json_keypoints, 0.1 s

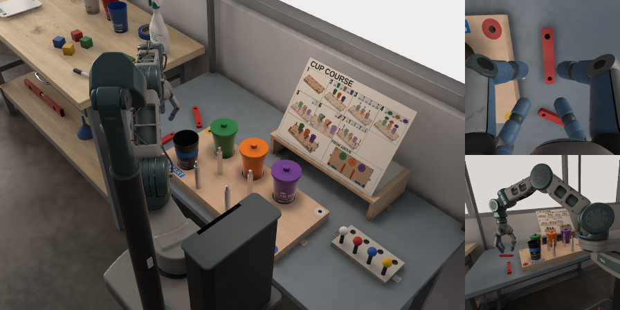R 595 -326 104, -1 0 -100, 69 -73 0, 56, tips 0 -38 157, 38 0 157, 0 37 157, -37 0 157. Base. Camera -644 438 1226, 55 -49 -68, -67 -74 0
{"arm": {"points": [596.3, -326.4, 224.3, 569.4, -298.9, 104.5, 621.5, -353.8, 104.2], "thumb": [0.0, -37.8, 157.0], "index": [37.8, 0.0, 156.9], "middle": [0.0, 36.9, 157.0], "ring": [-37.1, 0.0, 157.3]}, "base": [0.0, 0.0, 0.000]}

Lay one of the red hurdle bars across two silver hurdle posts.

{"arm": {"points": [607.2, -327.6, 175.4, 578.8, -302.2, 55.5, 634.6, -353.5, 55.4], "thumb": [0.0, -37.9, 156.9], "index": [37.9, 0.0, 156.9], "middle": [0.0, 37.0, 156.9], "ring": [-37.2, 0.0, 157.2]}}
